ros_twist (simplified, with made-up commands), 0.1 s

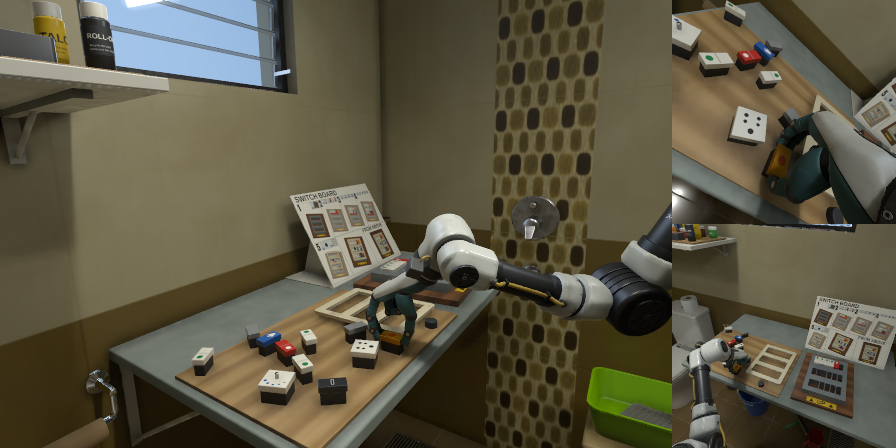R 491 -382 41, 0 0 -100, 76 -65 0, 39, tips 15 20 124, 24 74 126, 7 74 125, -10 40 60, -21 39 54. Base. Camera 645 316 393, -8 -98 -18, -100 8 -4

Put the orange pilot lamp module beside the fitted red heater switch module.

twist: {linear: {x: -0.002, y: -0.001, z: 0.026}, angular: {x: 0.00, y: 0.00, z: 0.00}}
gripper: {position: 0.025}
thumb: {thumb_x: 0.000, thumb_y: 0.000, thumb_z: 0.000}
index: {index_x: 0.000, index_y: 0.000, index_z: 0.000}
middle: {middle_x: 0.000, middle_y: 0.000, middle_z: 0.000}
ring: {ring_x: 0.000, ring_y: 0.000, ring_z: 0.000}
little: {little_x: -0.002, little_y: 0.006, little_z: -0.011}
cmd_vel: {linear: {x: 0.000, y: 0.000}, angular: {z: 0.00}}
